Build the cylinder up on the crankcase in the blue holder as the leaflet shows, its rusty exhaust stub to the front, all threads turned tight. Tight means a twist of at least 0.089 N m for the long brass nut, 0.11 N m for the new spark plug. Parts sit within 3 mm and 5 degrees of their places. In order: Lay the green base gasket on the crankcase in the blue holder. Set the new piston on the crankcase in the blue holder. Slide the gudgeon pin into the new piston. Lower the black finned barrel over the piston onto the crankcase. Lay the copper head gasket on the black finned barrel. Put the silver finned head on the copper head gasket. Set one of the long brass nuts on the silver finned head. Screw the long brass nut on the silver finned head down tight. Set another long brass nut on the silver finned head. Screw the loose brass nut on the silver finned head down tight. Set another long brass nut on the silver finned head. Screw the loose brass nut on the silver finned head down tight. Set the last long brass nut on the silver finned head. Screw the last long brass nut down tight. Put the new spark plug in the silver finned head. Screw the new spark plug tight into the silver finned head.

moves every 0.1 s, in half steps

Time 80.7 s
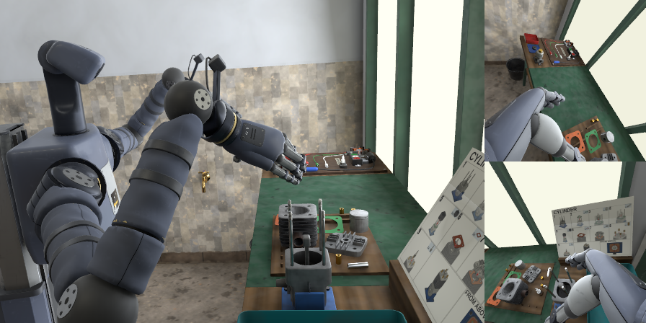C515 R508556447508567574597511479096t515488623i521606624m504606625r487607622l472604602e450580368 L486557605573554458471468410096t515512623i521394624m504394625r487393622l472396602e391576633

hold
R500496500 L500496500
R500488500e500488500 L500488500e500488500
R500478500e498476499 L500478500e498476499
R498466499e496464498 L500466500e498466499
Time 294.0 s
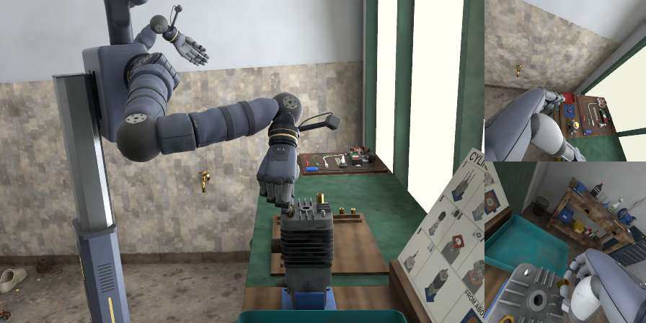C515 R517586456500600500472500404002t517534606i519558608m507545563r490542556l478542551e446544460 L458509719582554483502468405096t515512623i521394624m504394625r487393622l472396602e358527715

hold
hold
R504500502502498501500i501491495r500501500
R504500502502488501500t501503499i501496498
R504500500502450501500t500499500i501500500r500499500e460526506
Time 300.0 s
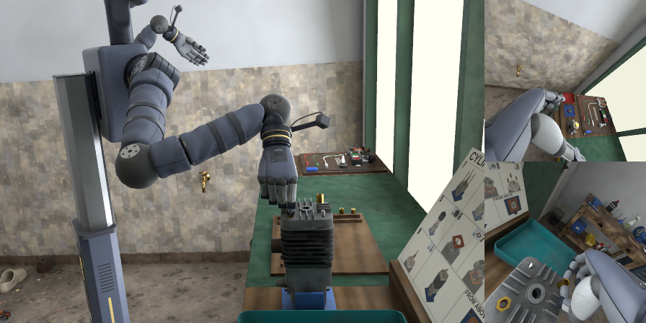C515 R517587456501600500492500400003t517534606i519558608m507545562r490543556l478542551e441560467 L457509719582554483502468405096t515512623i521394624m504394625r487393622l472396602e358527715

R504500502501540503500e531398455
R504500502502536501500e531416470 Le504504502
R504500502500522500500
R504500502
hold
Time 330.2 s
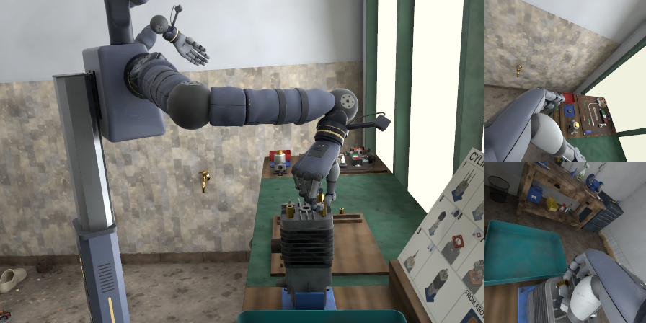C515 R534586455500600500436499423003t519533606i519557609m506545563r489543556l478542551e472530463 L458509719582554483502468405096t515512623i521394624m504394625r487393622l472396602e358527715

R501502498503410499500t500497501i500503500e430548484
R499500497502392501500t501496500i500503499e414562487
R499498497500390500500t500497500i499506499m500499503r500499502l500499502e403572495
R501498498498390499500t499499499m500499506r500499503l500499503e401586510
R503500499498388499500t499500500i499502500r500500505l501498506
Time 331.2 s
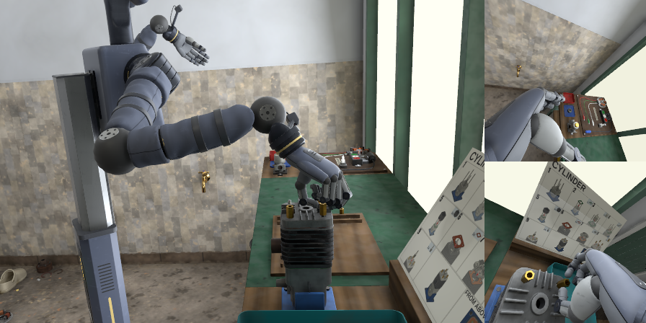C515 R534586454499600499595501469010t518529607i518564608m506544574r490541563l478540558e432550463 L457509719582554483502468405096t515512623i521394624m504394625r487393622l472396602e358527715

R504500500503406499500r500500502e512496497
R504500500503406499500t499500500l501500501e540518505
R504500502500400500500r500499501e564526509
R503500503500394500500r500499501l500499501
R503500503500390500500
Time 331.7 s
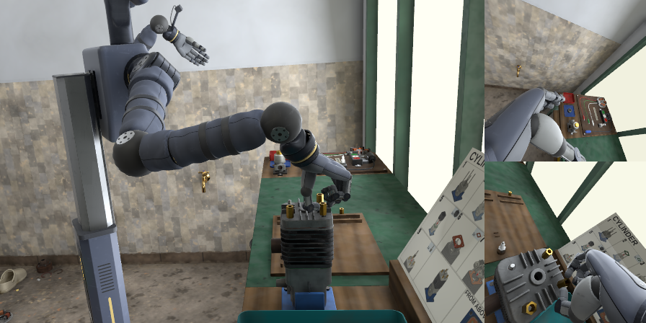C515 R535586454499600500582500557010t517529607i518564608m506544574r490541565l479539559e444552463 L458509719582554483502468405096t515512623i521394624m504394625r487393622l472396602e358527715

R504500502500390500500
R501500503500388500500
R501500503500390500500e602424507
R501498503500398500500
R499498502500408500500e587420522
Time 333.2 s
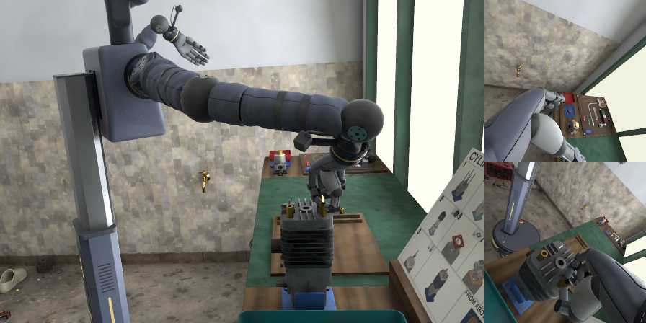C515 R535586455500600500468500595010t517529607i518564608m506544574r490540566l478539560e478527466 L458509719582554483502468405096t515512623i521394624m504394625r487393622l472396602e358527715

hold
hold
Rt500505500i500495500
hold
Ri500495500
Rt500502500i500495500
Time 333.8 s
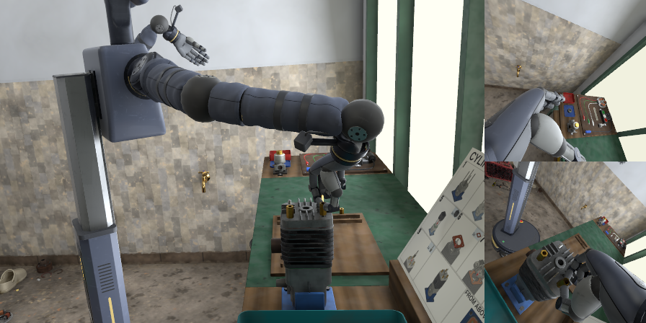C515 R535586455500600500468500595003t517534607i518559609m506544574r490540566l478539560e479527466 L458509719582554483502468405096t515512623i521394624m504394625r487393622l472396602e358527715

Rt500499499i500499499
Rt501501498i501496497m500500499r500500499l501500499
Rt501505496i501493495m500500497r500500497l501500497
Rt501507496i502491495
R500500500500518500500m500500497r500500497l501501497
R500500500500560500500t501507497i502490495m500500497r500500497l501501497e443568485
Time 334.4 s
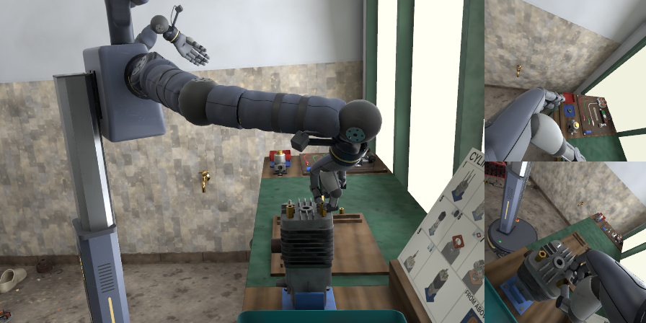C515 R536586455499600500479500598002t518534605i519558607m506544570r490540562l479539556e477529466 L458509719582555483502468405096t515512623i521394624m504394625r487393622l472396602e358527715

R501502498500596500500i501491496m500500497
R500500496500610500500t500508497m500500497r500501497l500500498
R497500497498612499500m500500497l500500498
R497500497498614499500
R496502498500614500500t501508496i502491495m500500497r500501497l500501498
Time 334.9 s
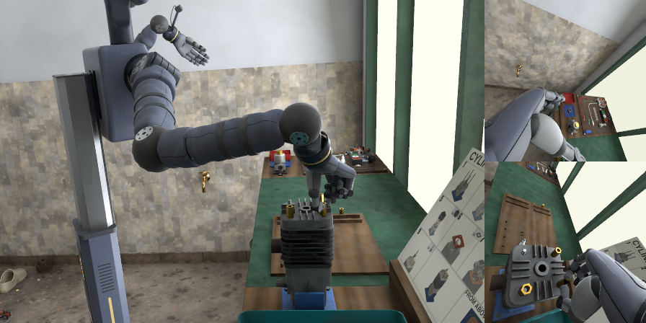C515 R535586454499600500572501569002t517534606i518558608m507544566r490541559l479540553e452551464 L458509719582554483502468405096t515512623i521394624m504394625r487393622l472396602e358527715

R496502498500612500500
R497502501500610500500e432546519
R497502501498610499500m500501498r500501499l500501499e454552528
R497502503498608499500
R498502504500610500500
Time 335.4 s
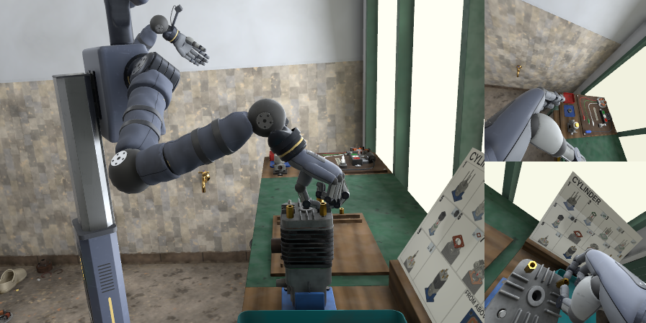C515 R534586454499600500596501474002t517534606i519558608m507545563r490543556l478542551e437563469 L458509719582554483502468405096t515512623i521394624m504394625r487393622l472396602e358527715

R498502505500610500500
R499502506498612499500
R500502504500612500500
R502500505500610500500e577490500
R502500505499604502500
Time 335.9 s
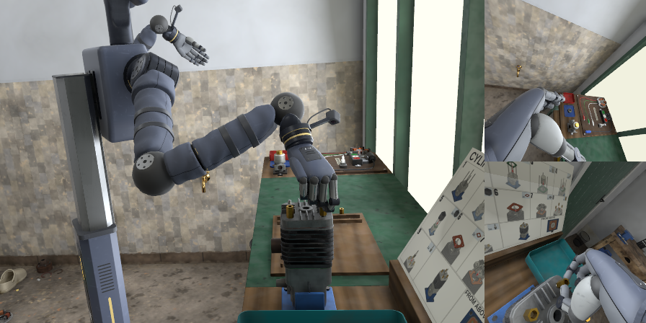C515 R533586454501600501527500404002t517534606i519558608m507545563r490543556l478542551e448566471 L457509719582554483502468405096t515512623i521394624m504394625r487393622l472396602e358527715

R503500503499586502500e574480501
R505500502499568502500e550426468
R504500502499560502500e540374446
R504500502499568502500e551356455
R504500502501586503500e571362480 Le502506501
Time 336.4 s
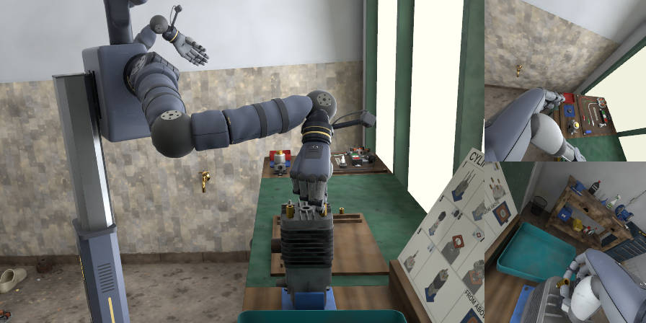C515 R533586455501600500460500408002t517534606i519558608m507545563r490543556l478542551e463544463 L457509719582554483502468405096t515512623i521394624m504394625r487393622l472396602e358527715

R505500502502584501500e572394500
R505500502500552500500
hold
R504500500502502501500
hold
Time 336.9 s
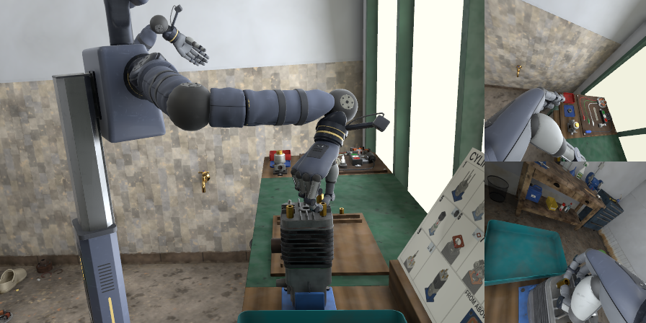C515 R534586455500600500433500425002t517534606i519558608m507545563r490543556l478542551e472531464 L457509719582554483502468405096t515512623i521394624m504394625r487393622l472396602e359528715

hold
R504500500500498500500t501505498i501493496
R504500500500488500500t500501499i500498499
R503500497502450501500t500499500i500501500
R503502497502410501500t500497501i500502500
R499502497500392500500t500496500i500503500e412558486
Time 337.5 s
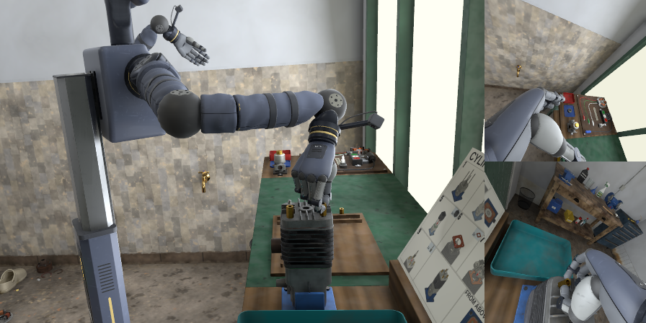C515 R534586455500600501464501407005t517533606i518560609m507545563r490543556l478542551e465535462 L458509719582555483502468405096t515512623i521394624m504394625r487393622l472396602e359528715

R499500497500390500500t500495500i500503499e402578497
R501500498500390500500t500498500e404578507
R501500498500388500500i499503500m500499504r500500503l501498502
R501500498498388499500m500498507r500499504l501497503
R503502499501390498500t501500500m500498507r500497504l500499505e420502501
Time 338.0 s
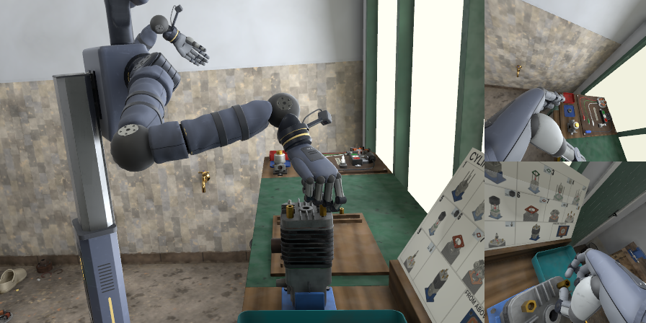C515 R534586454499600500562500421010t517530606i518564608m507544566r490542559l479540553e440550462 L458509719582554483502468405096t515512623i521394624m504394625r487393622l472396602e359527715

R502502501501396498500m500500506r500498505l500500504
R502500501501404498500m500500505r500499505l500500502
R503500499503408499500l500500502
R504500500503412499500r500500502e510508502
R504502500501414498500r500500502l501500502e535532509
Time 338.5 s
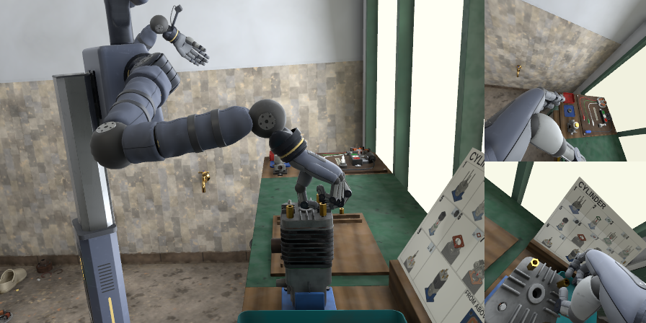C515 R535586454500600500600500500010t518529606i517565608m507543574r490540565l478539558e433548462 L458509719582554483502468405096t515512623i521394624m504394625r487393622l472396602e358527715

R504502502500408500500e555530510
R503500503500400500500l501500501e575518508
R503500503500394500500l500500501
R503500503500390500500
R501500503500390500500e597436494
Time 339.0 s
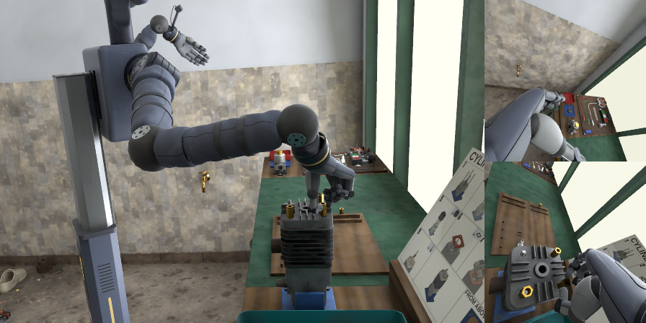C515 R535586455500600500559500581010t518529606i517565608m507543574r490540566l479539559e453549463 L458509719582554483502468405096t515512623i521394624m504394625r487393622l472396602e358527715

R501500503500390500500
R499500502498388499500
R499498502500392500500e602404522
R498496499500428500500
R499498497500472500500
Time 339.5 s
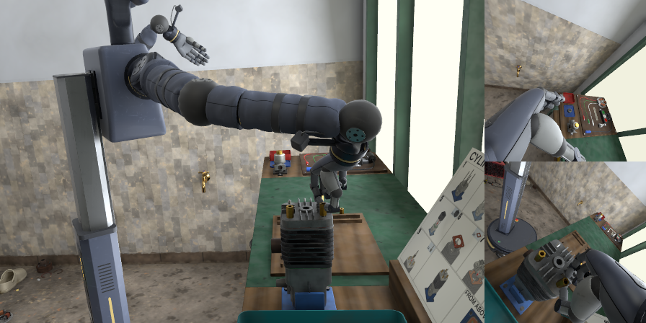C515 R536586455500600500471500596010t518529606i517565608m507543574r490540566l479539559e478528466 L458509719582555483502468405096t515512623i521394624m504394625r487393622l472396602e358527715

R496502498500494500500
hold
hold
Rt500502500i501497499
R501500503t500505500i501494499
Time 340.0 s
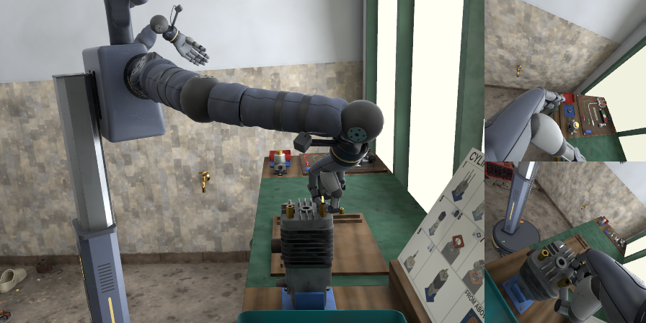C515 R535586455500600500468500595009t518530606i518564608m507543574r490540566l479539559e478528466 L458509719582554483502468405096t515512623i521394624m504394625r487393622l472396602e358527715

Ri501495500
Ri500495500
Rt500497500i500495500
Rt500498500i500499500
Rt501502498i501496497m500501499r500500498l500500499
